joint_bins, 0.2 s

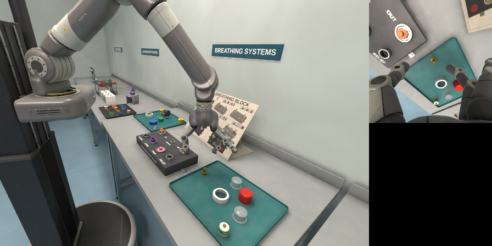R joints 20 43 -4 97 -7 44 -20, 605 -223 117, 4 -1 -100, 95 -30 4, 92, tips 0 -65 176, 30 125 157, 0 50 178, -30 124 157. Torso joints 849. Base. Camera 355 -786 487, 26 88 -39, 96 -27 4

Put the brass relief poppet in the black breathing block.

134 133 133 122 123 130 111 121 128 132 128 128 128 128 128 122 128 128 128 128 128 128 128 128
